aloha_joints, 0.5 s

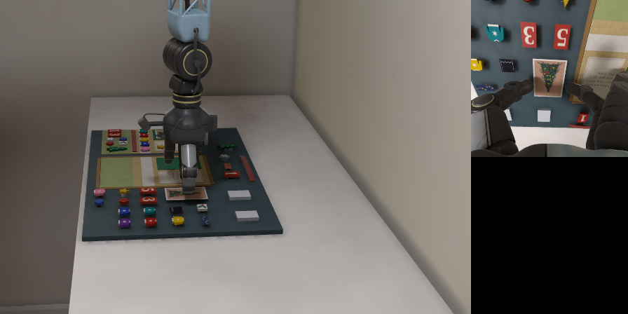R joints -2 74 0 107 -10 -1 -71, 585 24 897, 0 1 -100, 12 99 1, 58, tips 0 -41 165, 30 122 159, 0 40 167, -30 125 156. Torso joints 902. Camera 249 -1532 1542, 26 90 -34, 96 -27 3
[-0.034, 1.298, 0.006, 1.865, -0.170, -0.021, -1.242, 0.38, 0.000, -0.041, 0.165, 0.030, 0.122, 0.159, 0.000, 0.040, 0.167, -0.030, 0.125, 0.156, 0.902]

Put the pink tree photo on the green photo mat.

[-0.036, 1.336, 0.004, 1.834, -0.173, -0.029, -1.238, 0.38, 0.000, -0.042, 0.165, 0.030, 0.125, 0.156, 0.000, 0.040, 0.167, -0.030, 0.126, 0.157, 0.903]
